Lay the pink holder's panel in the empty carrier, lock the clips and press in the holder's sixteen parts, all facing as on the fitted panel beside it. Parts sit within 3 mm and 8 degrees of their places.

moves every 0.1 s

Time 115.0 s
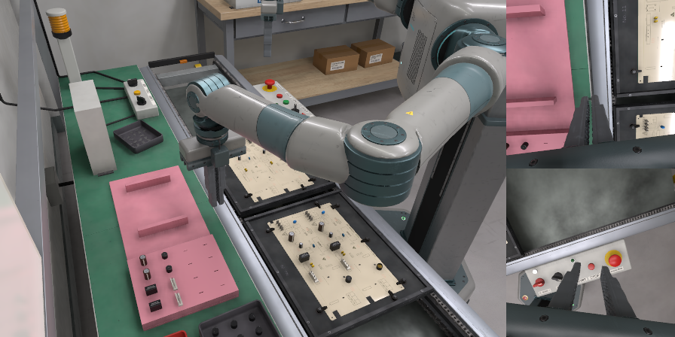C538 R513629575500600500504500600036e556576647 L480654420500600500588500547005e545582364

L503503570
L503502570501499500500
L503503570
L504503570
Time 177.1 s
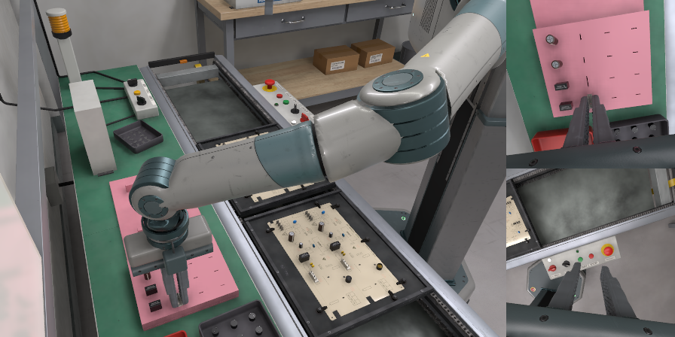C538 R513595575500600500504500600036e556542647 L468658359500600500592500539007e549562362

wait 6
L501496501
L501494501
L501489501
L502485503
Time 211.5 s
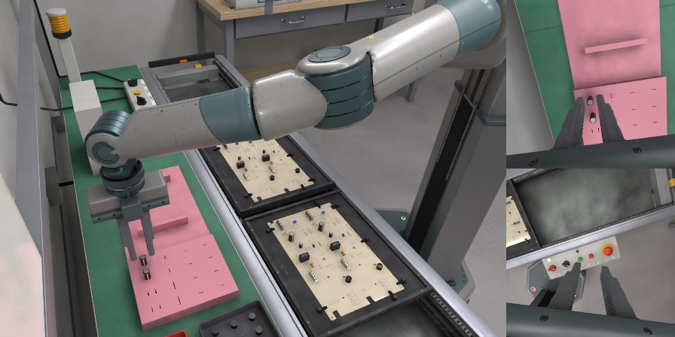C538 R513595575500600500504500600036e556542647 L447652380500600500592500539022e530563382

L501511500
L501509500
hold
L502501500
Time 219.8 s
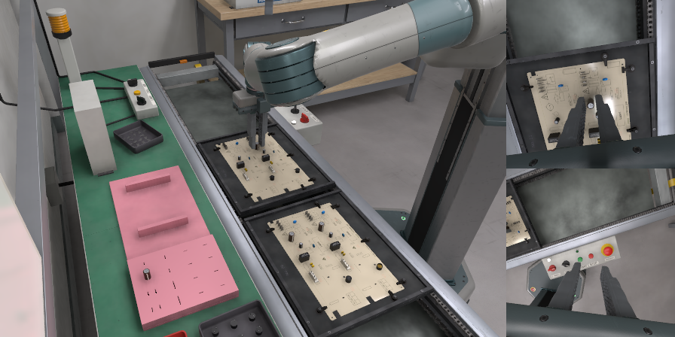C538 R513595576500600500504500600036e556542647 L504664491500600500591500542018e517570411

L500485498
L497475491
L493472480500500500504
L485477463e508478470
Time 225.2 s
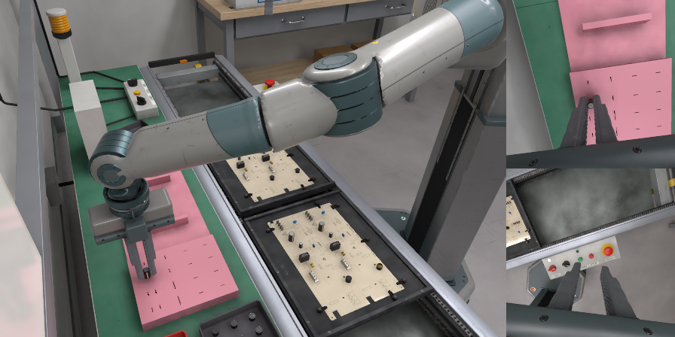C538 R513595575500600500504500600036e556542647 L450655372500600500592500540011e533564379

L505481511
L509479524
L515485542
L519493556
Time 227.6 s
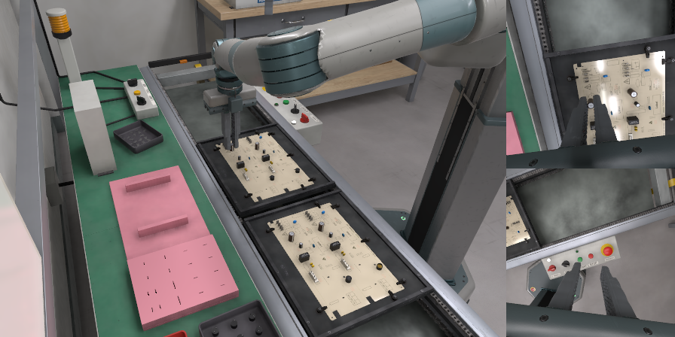C538 R513596576500600500504500600036e556542647 L486659482500600500591500542011e517565408

L502502501
hold
hold
hold
hold
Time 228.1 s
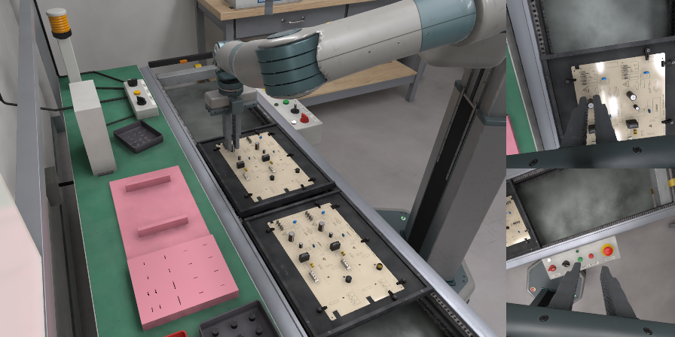C538 R513595576500600500504500600036e556542647 L487661483500600500591500542011e517565409

hold
L501500498
hold
hold
L501499499
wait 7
L501502499
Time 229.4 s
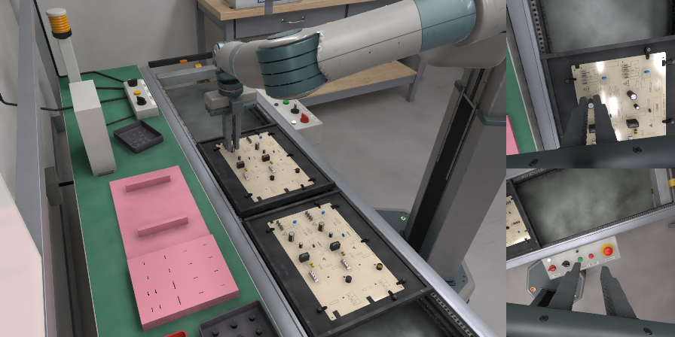C538 R513595576500600500504500600036e556542647 L487661483500600500591500542011e517566408

L500505499
L501507499
L500506500
L501505500
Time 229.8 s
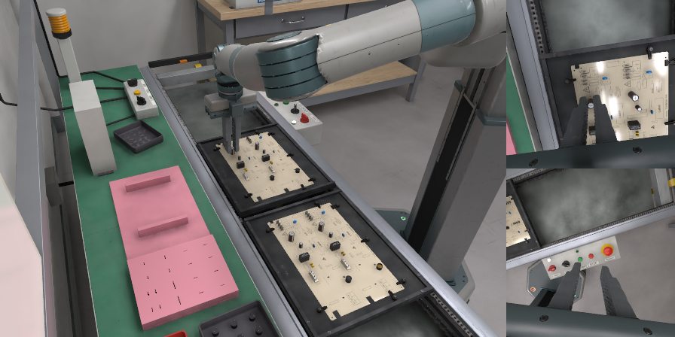C538 R513595576500600500504500600036e556542647 L486663483500600500591500542011e517567409

L501504500
L501504499
L501503499
hold
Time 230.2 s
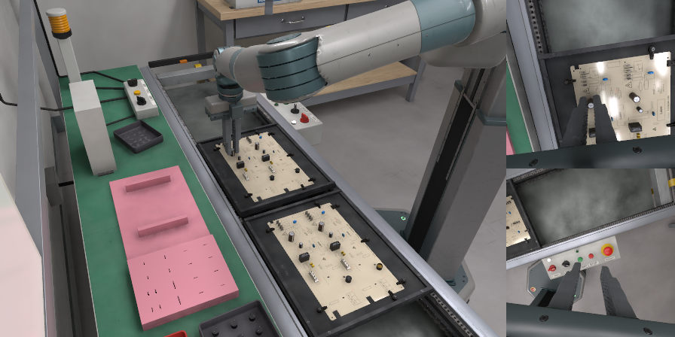C538 R513595576500600500504500600036e556542647 L486664483500600500591500542011e517568409

hold
L501501499
L501500499500500500507
hold
hold
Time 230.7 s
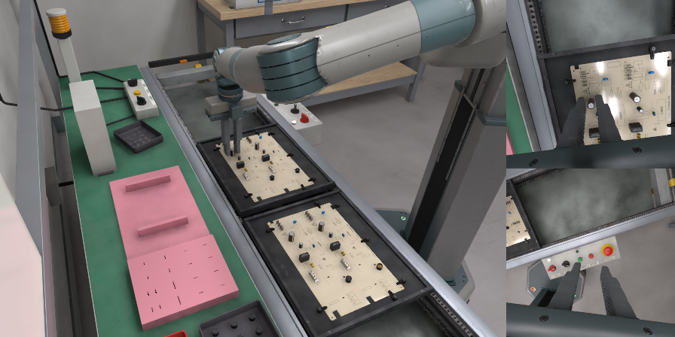C538 R513596576500600500504500600036e556542647 L486665483500600500591500542018e517568409

hold
L501498500
hold
hold
hold
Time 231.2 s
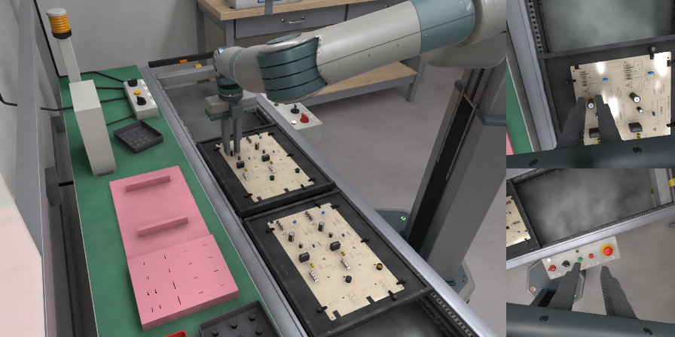C538 R513595576500600500504500600036e556542647 L486664483500600500591500542018e517568409

L501492499
L502484499
L504469499e498481496
L508457499500500500540e498474494
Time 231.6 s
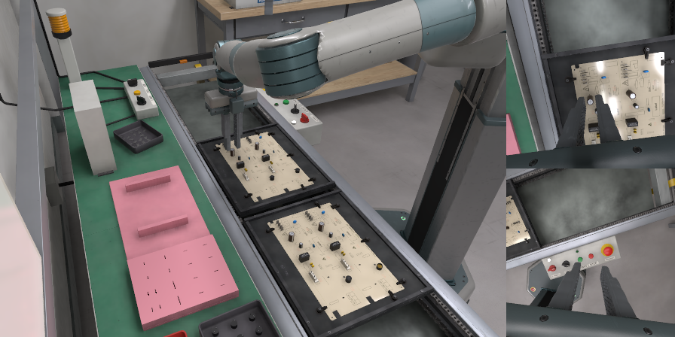C538 R513595575500600500504500600036e556542647 L487658483500600500591500542019e517565408

L515444498500500500540e500466488
L522437497500500500540
L527433497500500500540
L528433497500500500540
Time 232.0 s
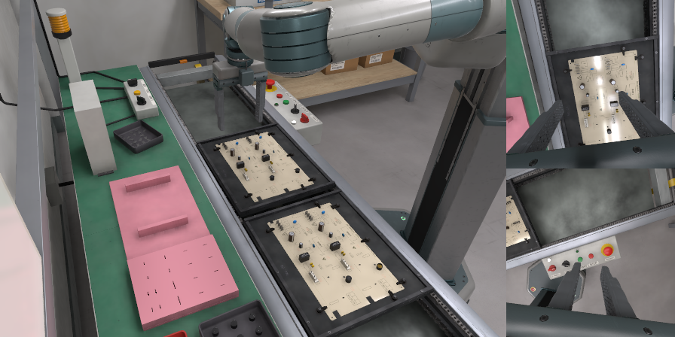C538 R513595576500600500504500600036e556542647 L494638482499600501591501542111e518553403

L527439497500500499529
L523447498
L516465498
hold
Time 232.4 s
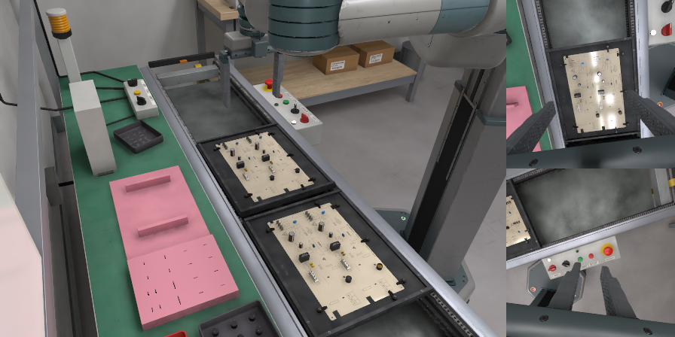C538 R513595576500600500504500600036e556542647 L500622482499600501591501542127e519543399

hold
hold
hold
hold
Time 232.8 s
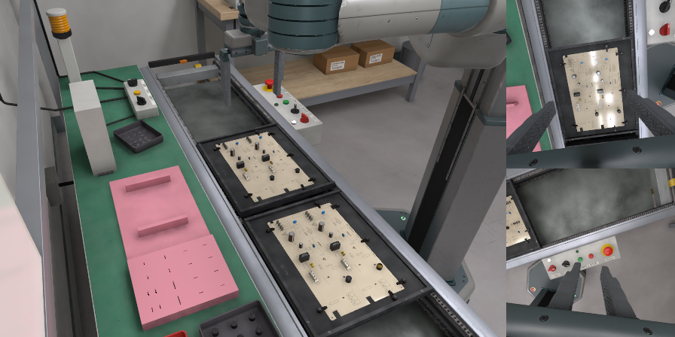C538 R513595575500600500504500600036e556542647 L500621482500600500591500542127e519543399

hold
hold
hold
hold
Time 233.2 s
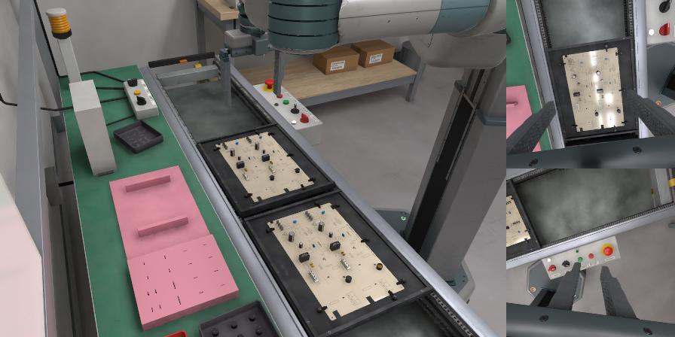C538 R513595575500600500504500600036e556542647 L501621482500600500591500542127e519543399

hold
hold
hold
hold
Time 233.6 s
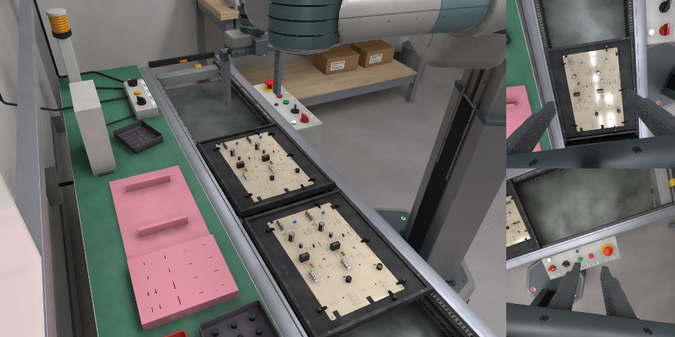C538 R513595575500600500504500600036e556542647 L501621482500600500591500542127e519543399

done
